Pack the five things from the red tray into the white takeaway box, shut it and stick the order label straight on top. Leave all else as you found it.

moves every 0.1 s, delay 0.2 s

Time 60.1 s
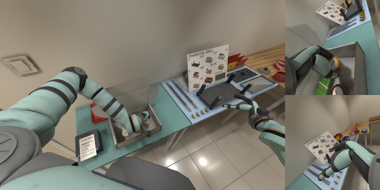C549 R599602322450543576583498556081t513490603i518589604m503590605e618599206 L505660326512599509461513409037t512489604i517440605m503440605e437575322 E516549

L499511500e503509497
Le502502499
L499499499
hold
L499499499501500500500t500491499i500505499m500503499
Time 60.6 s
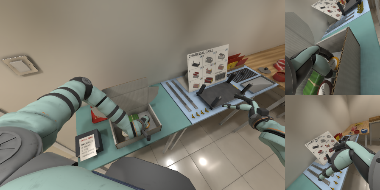C549 R599602322450543576583498556081t513490603i518589604m503590605e618599206 L505669326512599509462513409037t512489604i517440605m503440605e439580321 E516549

Lt500497500i500502500m500501500
L499499500t500501500i500499500m500499500
Lt500501500i500499500
L499499499t500501500i500498500m500498500
Lt500502500i500498500m500497500
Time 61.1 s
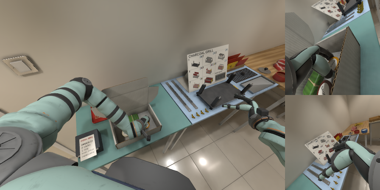C549 R599603322450543576583498556081t513490603i518589604m503590605e618599206 L505669326512599510462514409040t512491604i518438605m503438605e439581321 E516549

L499498499t500505500i500492500m500493500
L499496500t500510500i500487500m500487500
L499493500t500507500
L499482499t500502500e498487505
L499469499499500501500m500497500e498477508
